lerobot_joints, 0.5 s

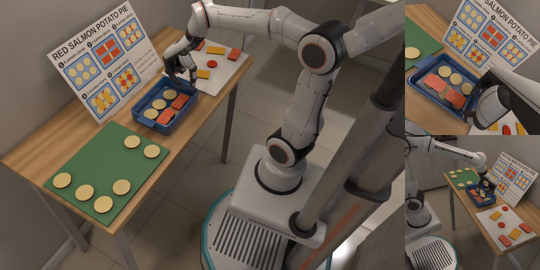R joints 24 -5 114 -5 58 -40, 501 -149 103, -24 2 -97, 97 -7 -24, 30, tips 22 31 176, 22 102 178, 9 62 106, -14 57 93, -30 56 84. Torso joints 391. Base. Camera 97 678 909, 23 -59 -77, -92 -39 3
{"j1.pos": 24.0, "j2.pos": -5.3, "j3.pos": 114.5, "j4.pos": -5.5, "j5.pos": 57.7, "j6.pos": -40.2, "grip.pos": 22, "thumb_x.pos": 21.5, "thumb_y.pos": 30.9, "thumb_z.pos": 176.5, "index_x.pos": 21.8, "index_y.pos": 102.4, "index_z.pos": 178.2, "middle_x.pos": 8.9, "middle_y.pos": 61.8, "middle_z.pos": 105.6, "ring_x.pos": -14.1, "ring_y.pos": 57.1, "ring_z.pos": 93.4, "little_x.pos": -30.3, "little_y.pos": 56.0, "little_z.pos": 83.9, "t1.pos": 391.0, "forward.pos": 0.0, "left.pos": 0.0, "turn_left.pos": 0.0}

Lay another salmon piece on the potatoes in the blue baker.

{"j1.pos": 45.5, "j2.pos": 0.4, "j3.pos": 111.5, "j4.pos": 10.3, "j5.pos": 57.1, "j6.pos": -71.2, "grip.pos": 22, "thumb_x.pos": 21.9, "thumb_y.pos": 30.9, "thumb_z.pos": 176.5, "index_x.pos": 21.7, "index_y.pos": 102.6, "index_z.pos": 178.1, "middle_x.pos": 8.8, "middle_y.pos": 61.7, "middle_z.pos": 105.7, "ring_x.pos": -14.4, "ring_y.pos": 57.5, "ring_z.pos": 92.9, "little_x.pos": -29.8, "little_y.pos": 56.0, "little_z.pos": 84.1, "t1.pos": 390.9, "forward.pos": -0.1, "left.pos": 0.2, "turn_left.pos": 0.0}
